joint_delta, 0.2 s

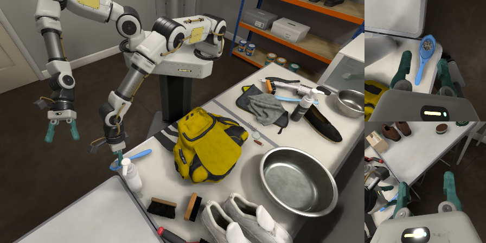R joints 67 57 53 113 -26 -13 -34, 568 -273 177, 82 22 -53, 26 -97 0, 72. L joints -30 68 6 62 -19 39 -4, 549 -113 63, 24 -1 -97, -74 -65 -17, 53. Torso joints 625. Camera 879 167 703, -65 -8 -76, -14 99 2

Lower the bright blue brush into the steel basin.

R500500500500500500500501 L498542497466499489500500
